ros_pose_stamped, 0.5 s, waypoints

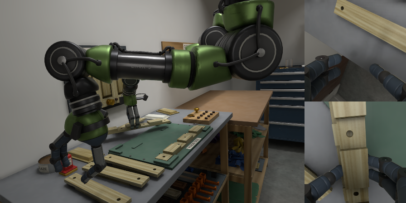R 595 -7 47, -5 3 -100, -81 58 6, 32, tips 0 -24 144, 12 25 147, -12 24 146. L 395 437 100, 43 13 -89, -85 -26 -45, 43, tips 0 31 145, 12 -29 147, -12 -30 147. Base. Camera 3 678 320, 56 -81 -19, -83 -55 -9
right_pose: {position: {x: 0.5948, y: -0.0074, z: 0.0470}, orientation: {x: 0.459, y: -0.888, z: -0.026, w: 0.012}}
right_gripper: {position: 0.0318}
right_thumb: {thumb_x: 0.0000, thumb_y: -0.0244, thumb_z: 0.1442}
right_index: {index_x: 0.0115, index_y: 0.0245, index_z: 0.1465}
right_middle: {middle_x: -0.0115, middle_y: 0.0244, middle_z: 0.1464}
left_pose: {position: {x: 0.3950, y: 0.4373, z: 0.0998}, orientation: {x: -0.780, y: 0.581, z: -0.140, w: 0.185}}
left_gripper: {position: 0.0435}
left_thumb: {thumb_x: 0.0000, thumb_y: 0.0309, thumb_z: 0.1453}
left_index: {index_x: 0.0115, index_y: -0.0293, index_z: 0.1467}
left_middle: {middle_x: -0.0115, middle_y: -0.0300, middle_z: 0.1466}
base: {forward: 0.0000, left: 0.0000, turn_left: 0.000}

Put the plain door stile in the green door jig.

right_pose: {position: {x: 0.5587, y: -0.0096, z: 0.0504}, orientation: {x: 0.003, y: -1.000, z: -0.029, w: 0.002}}
right_gripper: {position: 0.0168}
right_thumb: {thumb_x: 0.0000, thumb_y: 0.0094, thumb_z: 0.1274}
right_index: {index_x: 0.0115, index_y: -0.0054, index_z: 0.1346}
right_middle: {middle_x: -0.0115, middle_y: -0.0055, middle_z: 0.1344}
left_pose: {position: {x: 0.3964, y: 0.4389, z: 0.0944}, orientation: {x: -0.961, y: 0.173, z: -0.041, w: 0.212}}
left_gripper: {position: 0.0432}
left_thumb: {thumb_x: 0.0000, thumb_y: 0.0310, thumb_z: 0.1453}
left_index: {index_x: 0.0115, index_y: -0.0291, index_z: 0.1466}
left_middle: {middle_x: -0.0115, middle_y: -0.0302, middle_z: 0.1466}
base: {forward: 0.0001, left: 0.0001, turn_left: 0.000}
